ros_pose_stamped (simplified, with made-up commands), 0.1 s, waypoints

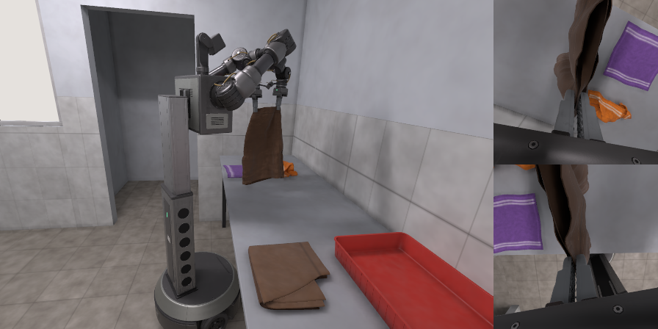R 383 -19 523, 9 -2 -100, -23 -97 0, 4. L 530 -56 537, -9 2 -100, 24 97 0, 6. Base. Camera -477 -1204 638, 54 79 -30, 83 -55 4
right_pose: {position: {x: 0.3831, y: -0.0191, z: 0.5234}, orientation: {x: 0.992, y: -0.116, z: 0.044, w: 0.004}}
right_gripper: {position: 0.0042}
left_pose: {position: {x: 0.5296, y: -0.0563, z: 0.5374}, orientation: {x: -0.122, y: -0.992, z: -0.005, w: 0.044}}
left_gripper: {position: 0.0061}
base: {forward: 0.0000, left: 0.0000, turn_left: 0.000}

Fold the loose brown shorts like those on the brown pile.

right_pose: {position: {x: 0.3827, y: -0.0199, z: 0.5323}, orientation: {x: 0.992, y: -0.116, z: 0.043, w: 0.004}}
right_gripper: {position: 0.0000}
left_pose: {position: {x: 0.5298, y: -0.0564, z: 0.5462}, orientation: {x: -0.122, y: -0.992, z: -0.005, w: 0.044}}
left_gripper: {position: 0.0057}
base: {forward: -0.0001, left: 0.0000, turn_left: 0.000}
